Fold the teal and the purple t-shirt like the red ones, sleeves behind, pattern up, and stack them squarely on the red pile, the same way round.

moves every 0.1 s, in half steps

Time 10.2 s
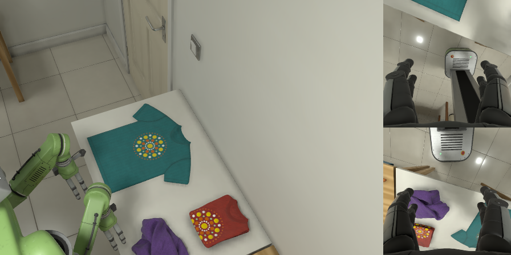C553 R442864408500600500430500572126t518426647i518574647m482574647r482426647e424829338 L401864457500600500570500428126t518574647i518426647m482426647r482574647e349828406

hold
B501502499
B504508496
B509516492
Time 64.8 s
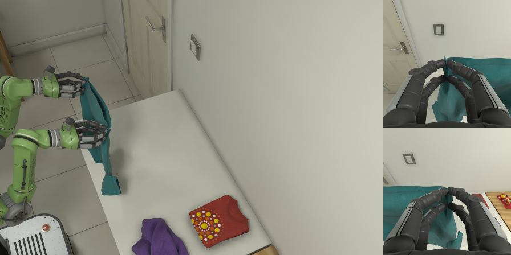C553 R434797468586531541543500410000t518493647i518507648m482508648r482492647e360847418 L407797524586531541543500410000t518505647i518490647m482491648r482507647e321846497

B447499499
B456499499
B466499500
B476499500
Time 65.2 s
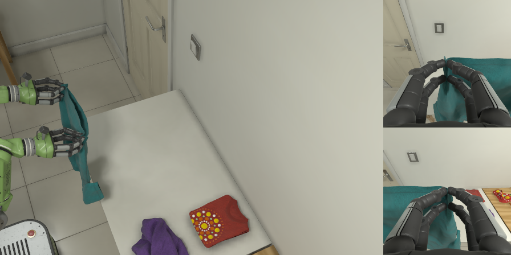C553 R418797459586530541543500410000t518493647i518507648m482508648r482492647e342847409 L391797516586530541543500410000t518505647i518490647m482491648r482507647e303846488

B487500500
hold
hold
hold
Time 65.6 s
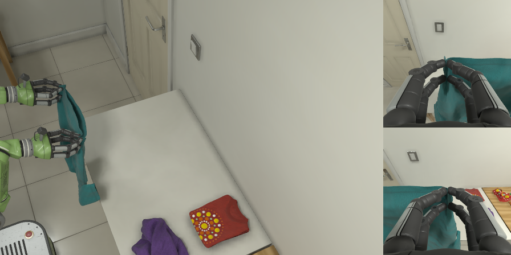C553 R418798459586531541543500410000t518493647i518507648m482508648r482492647e339847408 L391798516586531541543500410000t518505647i518490647m482491648r482507647e300846487

hold
hold
hold
hold
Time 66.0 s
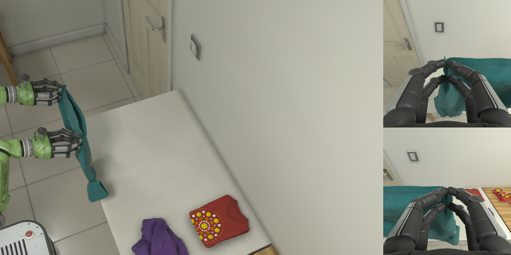C553 R417797459586531541543500410000t518493647i518507648m482508648r482492647e339847408 L390797515586531541543500410000t518505647i518490647m482491648r482507647e300846487

hold
hold
hold
R498502499 L498502499
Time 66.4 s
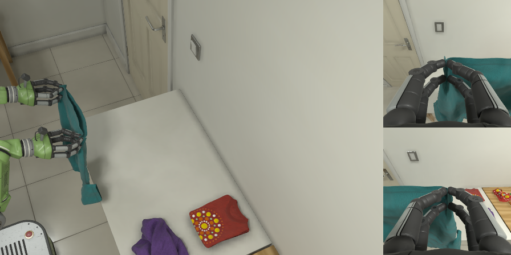C553 R418798459586531541543500410000t518493647i518507648m482508648r482492647e339847408 L391798516586531541543500410000t518505647i518490647m482491648r482507647e300846487

R496506498 L496506498
R496512498 L496512498
R500518500 L500520500
R504526502 L504528502
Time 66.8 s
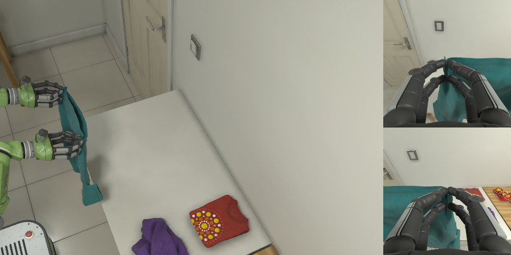C553 R418801459586531541543500410000t518493647i518507648m482508648r482492647e338848406 L391801516586531541543500410000t518505647i518490647m482491648r482507647e298847487

R505534503 L505534503
R509538504 L507538503
R511538505 L508538506
R513538506 L512538508
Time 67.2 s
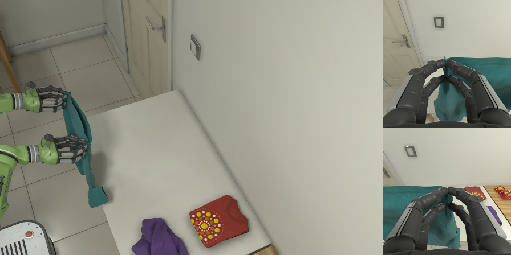C553 R420809460586531541543500410000t518493647i518507648m482508648r482492647e335852403 L393809517586531541543500410000t518505647i518490647m482491648r482507647e294851487

R516536508499500502500 L516536508499498502500
R520532509 L520532509
R525530512498500504500 L525530512499500502500
R529530513496500505500 L528530515498500504500
